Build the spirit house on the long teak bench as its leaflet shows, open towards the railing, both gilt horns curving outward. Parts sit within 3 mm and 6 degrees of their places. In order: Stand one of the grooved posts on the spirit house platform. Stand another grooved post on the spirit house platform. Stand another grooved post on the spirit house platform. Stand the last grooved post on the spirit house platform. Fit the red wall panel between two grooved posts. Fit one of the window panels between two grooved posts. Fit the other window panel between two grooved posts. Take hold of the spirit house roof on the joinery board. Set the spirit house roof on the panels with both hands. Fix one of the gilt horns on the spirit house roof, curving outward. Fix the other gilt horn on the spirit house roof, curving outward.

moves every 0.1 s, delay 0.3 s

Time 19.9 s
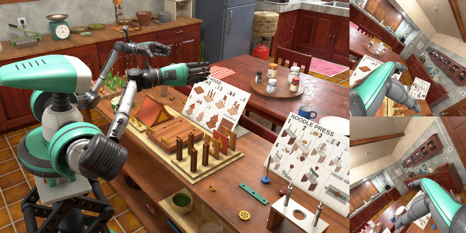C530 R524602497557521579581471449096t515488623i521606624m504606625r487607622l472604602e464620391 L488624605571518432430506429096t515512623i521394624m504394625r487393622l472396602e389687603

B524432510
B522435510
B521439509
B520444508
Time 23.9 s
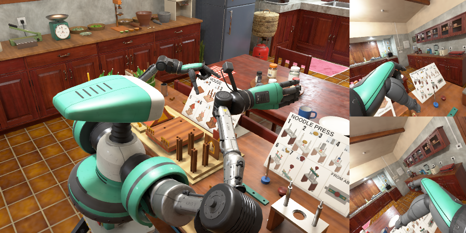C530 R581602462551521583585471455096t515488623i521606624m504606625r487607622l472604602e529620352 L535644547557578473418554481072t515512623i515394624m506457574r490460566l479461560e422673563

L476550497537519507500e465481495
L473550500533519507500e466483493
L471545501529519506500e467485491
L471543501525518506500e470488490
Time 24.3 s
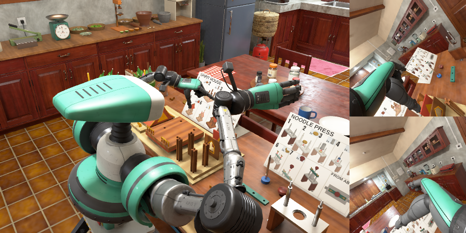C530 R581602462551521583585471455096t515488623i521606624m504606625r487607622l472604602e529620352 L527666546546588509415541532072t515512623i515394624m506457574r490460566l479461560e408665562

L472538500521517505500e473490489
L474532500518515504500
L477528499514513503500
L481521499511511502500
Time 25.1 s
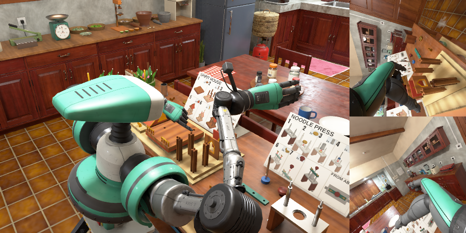C530 R581602462551521583585471455096t515488623i521606624m504606625r487607622l472604602e529620352 L507692546548580537436502577072t515512623i515394624m506457574r490460566l479461560e387656554

L499500500500501500500
hold
L500500500500500500500
L500501500t500498501i500502501
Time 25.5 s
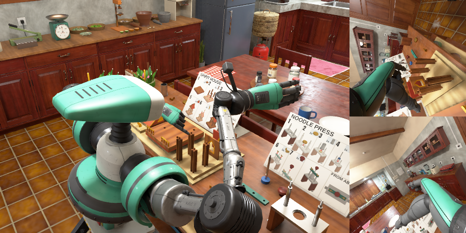C530 R581602462551521583585471455096t515488623i521606624m504606625r487607622l472604602e529620352 L506694546549579538439500579072t515512623i515394624m506457574r490460566l479461560e386656553

L500508500t500493502i500507502
L500515500t500488501i500512501
L500518500t500487500i500511500
L500516500t500491500i500508499
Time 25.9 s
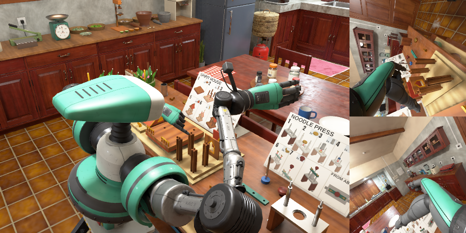C530 R581602462551521583585471455096t515488623i521606624m504606625r487607622l472604602e529620352 L506695546549579538439500579068t515510624i515398625m506457574r490460566l479461560e386656553

L500510500t500495500i499509499
Li499512500
Lt500498498i500513500
Lt500492499i500511500
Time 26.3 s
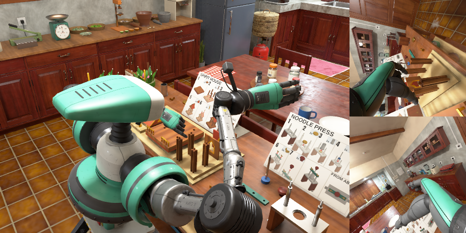C530 R581602462551521583585471455096t515488623i521606624m504606625r487607622l472604602e529620352 L506701546548579538439500579046t515496626i515412625m506457574r490460566l479461560e386656553

Lt500489500i500505500
Lt500488500i500503500
Lt500499500
Lt500492499i501512498m500500499r500499498l500500498
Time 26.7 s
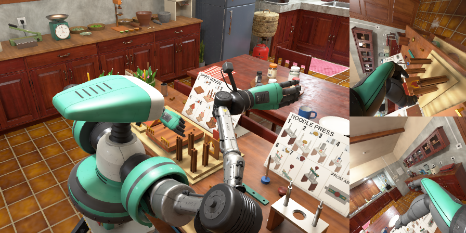C530 R581602462551521583585471455096t515488623i521606624m504606625r487607622l472604602e529620352 L506701546548579538439500579035t515491624i515425625m506457574r490460566l479461560e386656553

Lt500498500i500501500m500499500r500499500l500500499
Lt500496500
Lt500496500i500501500m500500501
L499504501t500500501i500499500l500500501
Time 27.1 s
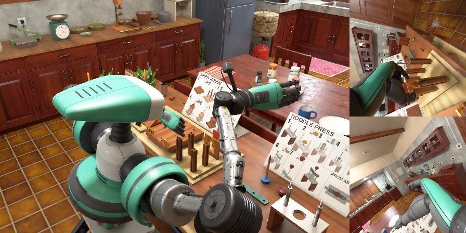C530 R581602462551521583585471455096t515488623i521606624m504606625r487607622l472604602e529620352 L506701546549579538439500579022t515481624i515433624m506457573r490460565l479461559e386656553

L499511502499499500500t500499500i500498500
L498517502
L499521501
L499521501
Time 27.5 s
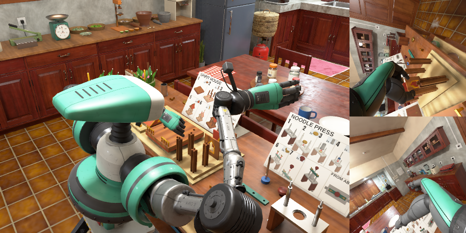C530 R581602462551521583585471455096t515488623i521606624m504606625r487607622l472604602e529620352 L505703546548579538438500579022t515480625i515429625m506457574r490459566l479461560e386656553

L500520500
L500516500
L500513500
L499507500
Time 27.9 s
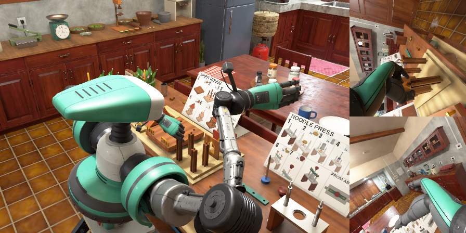C530 R581602462551521583585471455096t515488623i521606624m504606625r487607622l472604602e529620352 L505711547548579538438501578022t515479624i515427625m506457574r490459566l479461560e386657553

hold
L500500500
hold
Lt500499500
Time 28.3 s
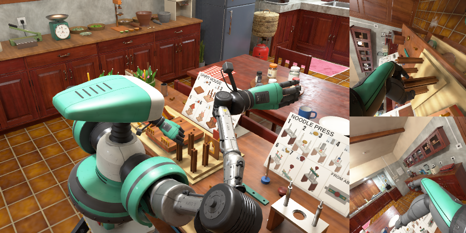C530 R581602462551521583585471455096t515488623i521606624m504606625r487607622l472604602e529620352 L505715547548579538438500578022t515479624i515427625m506457574r490459566l479461560e387658553

Lt500495500i500504500
hold
Lt500496500i500504500
Lt500496500i500504500
Li500504500
Lt500497500i500504500
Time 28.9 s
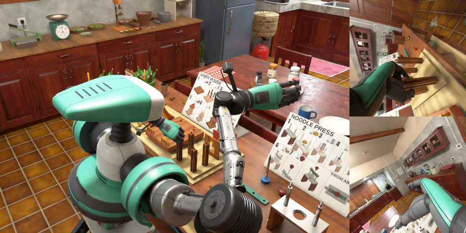C530 R581602462551521583585471455096t515488623i521606624m504606625r487607622l472604602e529620352 L505715547548579538438500578016t515474624i515431625m506457574r490459566l479461560e387658553

Lt500496500i500504500
Li500504500
Lt500496500i500504500
Lt500498499i500502499
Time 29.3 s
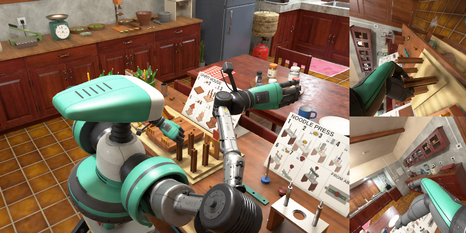C530 R581602462551521583585471455096t515488623i521606624m504606625r487607622l472604602e529620352 L505715547548579538438500578011t515471624i516435625m506457574r490459566l479461560e387658553

Lt500494498i500506498m500500498r500500497l500500498
Li501506498m500500497l501500497
L500494500t500493498i501507498m500500497r500500497
L500486500m500500497r500500497l501499497
L499476501m500500497
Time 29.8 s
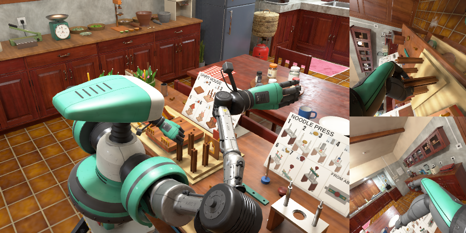C530 R581602462551521583585471455096t515488623i521606624m504606625r487607622l472604602e529620352 L505715547548579538438500578008t515469624i515437625m506457574r490459566l479461559e387658553

L497469502t501493498i501507498m500500497r500500497l500500498
L496463508m500500497r500500497l500500498
L495460515i501508498m500500497l500500498
L497469528t500492498i501509498m500500497r500499497l500499498
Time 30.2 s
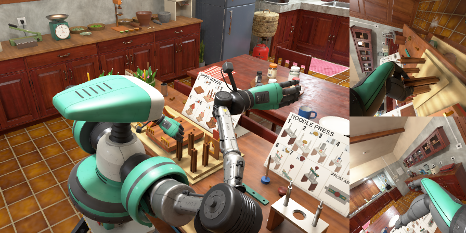C530 R581602462551521583585471455096t515488623i521606624m504606625r487607622l472604602e529620352 L505710547548579538438501578007t515469624i516437625m506457570r490459562l479460555e386657553

L500484542t500491498m500500497l500499498
L503496552t501490497i502510497
L504502556m500499498r499499498l500499499
L504504556i501510497
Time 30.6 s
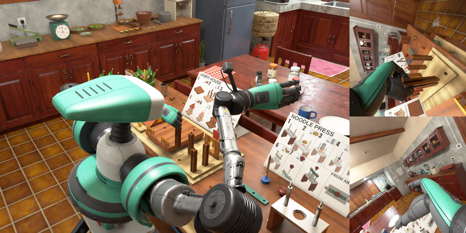C530 R581602462551521583585471455096t515488623i521606624m504606625r487607622l472604602e529620352 L503695555548579538438501578007t515469624i515438625m507456566r491459558l479460553e384655551

L504505555501499500500m500499499r499499499
L504504555
L504504555t501488497i502511497
L504503555
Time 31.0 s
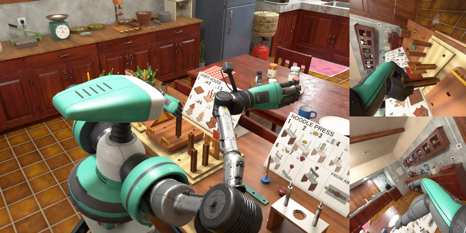C530 R581602462551521583585471455096t515488623i521606624m504606625r487607622l472604602e529620352 L505696578548579537438501579007t515469624i516438625m507455563r490458556l478459551e391659555

L504504555e531511511
L504504555t501489497e534508510
L504503553501498501500
L503503547
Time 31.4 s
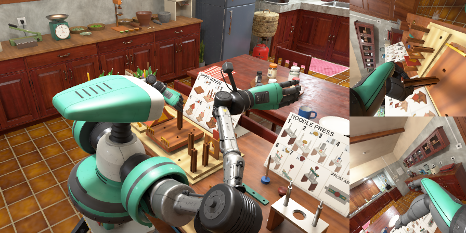C530 R581602462551521583585471455096t515488623i521606624m504606625r487607622l472604602e529620352 L506698600548579537438501578007t515468624i516438625m507455563r490458556l478459551e402664560

L503502540
L502502531
L502501521
L500500511
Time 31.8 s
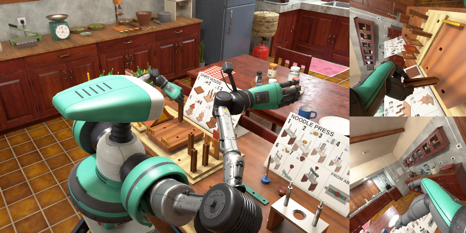C530 R581602462551521583585471455096t515488623i521606624m504606625r487607622l472604602e529620352 L507699619548579538437501578007t515468624i516438625m507455563r490458556l478459551e414666563

L500499504t501490497i501511496
Lt501494499i501507498
Lt500496499i500504499m500500501
Lm500500502r500500501l500500501
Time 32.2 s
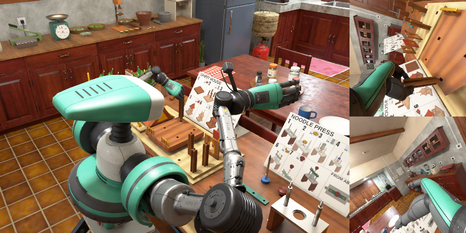C530 R581602462551521583585471455096t515488623i521606624m504606625r487607622l472604602e529620352 L508700628547579538437500577007t515468624i516438625m507455563r490458556l478459551e425666564

Lr500500502
Lm500500502l501501502
hold
hold
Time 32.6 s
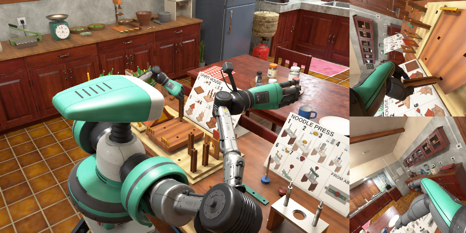C530 R581602462551521583585471455096t515488623i521606624m504606625r487607622l472604602e529620352 L508700628547579539437500577008t515469624i515437625m507455564r490458557l478458552e425666564

L499502500499501499500
L499505500499503499500
L499508500499504499500
L499509500
L499510500
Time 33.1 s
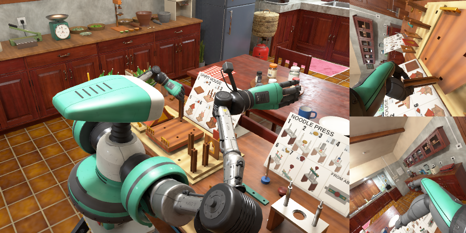C530 R581602462551521583585471455096t515488623i521606624m504606625r487607622l472604602e529620352 L508700628547579538437500578008t515469624i515437625m507455565r490458558l479459553e425666564

L500510499
L500509499
L500509500
L500507500
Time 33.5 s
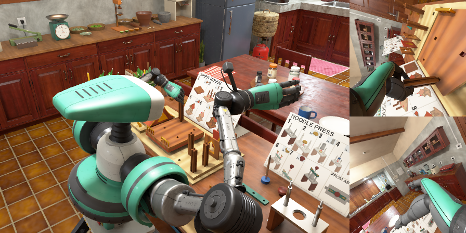C530 R581602462551521583585471455096t515488623i521606624m504606625r487607622l472604602e529620352 L508705628549579536440502580008t515469624i515437625m507455565r490458558l479459553e427668564

hold
hold
hold
hold
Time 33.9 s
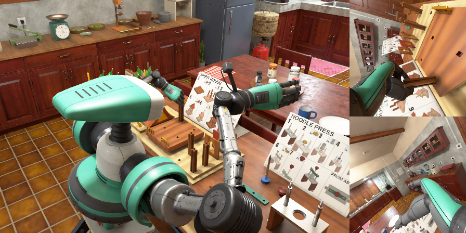C530 R581602462551521583585471455096t515488623i521606624m504606625r487607622l472604602e529620352 L508708628550579536440502580008t515469624i515437625m507455565r490458558l479459553e427669563

Lt500497499i500503499
Lt500499500i500501500
Lt500501500i500499500
Lt500502500i500499500
Lt500502500i500498500
Lt500503500i500497500
Lt501507500i500493500m500500502r500500502l500500502
Li500493500m500499503r500500503l500500503
Lt500505500m500501506r500499503l500500503
Lr500500502
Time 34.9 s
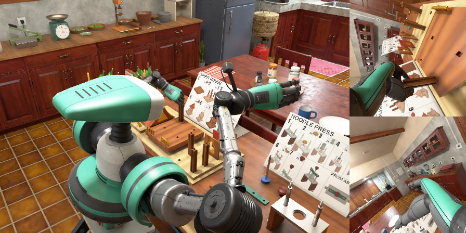C530 R581602462551521583585471455096t515488623i521606624m504606625r487607622l472604602e529620352 L508708628549579536440502580012t515472624i515434626m507455566r490458558l479459553e427669563

Lm499501504r500500502l500500502
Lm499500503r500500502
L500497500m500500502r500500502
L499490499r500501501l500500501
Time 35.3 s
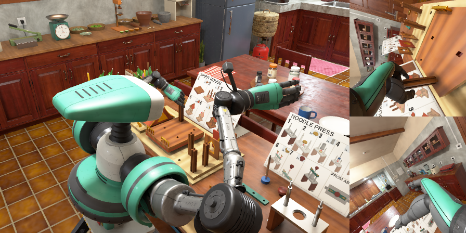C530 R581602462551521583585471455096t515488623i521606624m504606625r487607622l472604602e529620352 L508708628549579536440502580021t515478624i515428626m507456571r490457562l478460556e427669563

L497481498r500501501
L496471496l501501501
L496467492r500501501
L500471479e475490500
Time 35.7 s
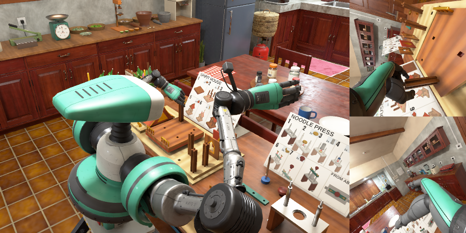C530 R581602462551521583585471455096t515488623i521606624m504606625r487607622l472604602e529620352 L507705628549579536440502580022t515478624i515427626m506456574r490458564l478460558e427669563

L504481464500500501500r500501501l500501501
L507492453
L509499447500500500500
L510503446
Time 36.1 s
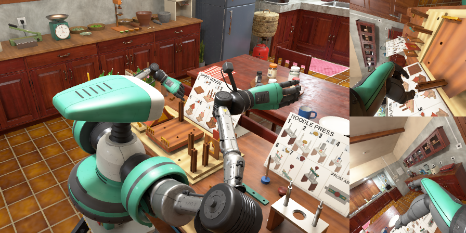C530 R581602462551521583585471455096t515488623i521606624m504606625r487607622l472604602e529620352 L507694622549579536439501580022t515479624i515427626m506456574r490459565l479461559e420665564

L511503446
L511504447
L511505447500500500500
L510508448
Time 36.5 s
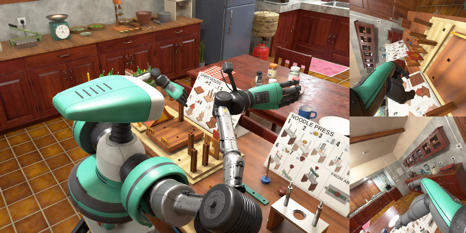C530 R581602462551521583585471455096t515488623i521606624m504606625r487607622l472604602e529620352 L511693599548579537439500579022t515479624i515427626m506456574r490460566l478461560e404664561

L510510449
L509514452499500500500
L509515456
L507515463
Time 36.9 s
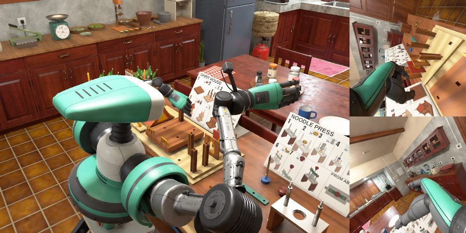C530 R581602462551521583585471455096t515488623i521606624m504606625r487607622l472604602e529620352 L516696577548579538439500579022t515479624i515427626m506456574r490460566l478461560e400663559

L506513470
L504509478500500500500e503498501
L503506486e502498501
L501502494
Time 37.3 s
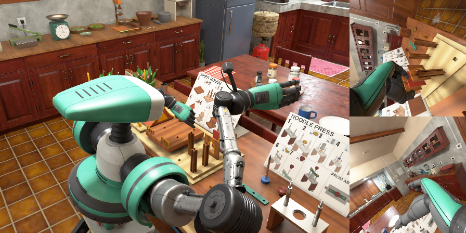C530 R581602462551521583585471455096t515488623i521606624m504606625r487607622l472604602e529620352 L519702562548579538438500579022t515479624i515427626m506456574r490460566l478461560e400664559

hold
hold
hold
hold
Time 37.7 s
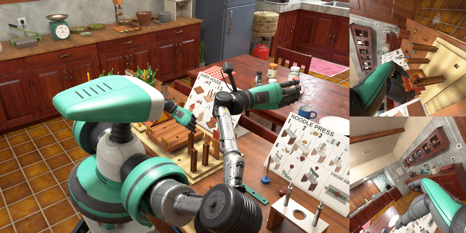C530 R581602462551521583585471455096t515488623i521606624m504606625r487607622l472604602e529620352 L520704558548579538438500579022t515479624i515427626m506456574r490460566l478461560e400664560

L500508500
L501516501
L501522501
L500522500
L500518500
L500513500
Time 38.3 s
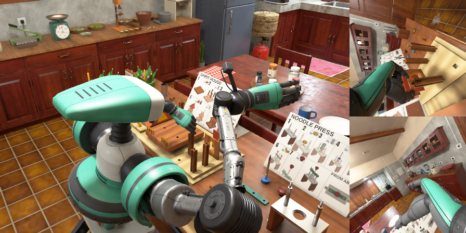C530 R581602462551521583585471455096t515488623i521606624m504606625r487607622l472604602e529620352 L520707558548579538438500579022t515479624i515427626m506456574r490460566l478461560e401664560

L500507500
L499503500
hold
hold
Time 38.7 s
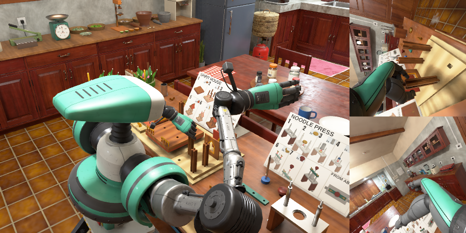C530 R581602462551521583585471455096t515488623i521606624m504606625r487607622l472604602e529620352 L520715558548580538438500579022t515479624i515427626m506456574r490460566l478461560e401666560

Lt500498500i500504500
Lt500495500i500506500
Li500506500
Lt500496500i500506500
Lt500496500i500506500
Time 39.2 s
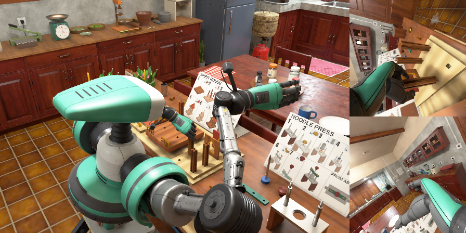C530 R581602462551521583585471455096t515488623i521606624m504606625r487607622l472604602e529620352 L520716558548579538438500579020t515477624i515429626m506456574r490460566l478461560e401666560

Li500506500
Lt500496500i500506500
Lt500501500i500502499
Lt500496499i501505498l501499499
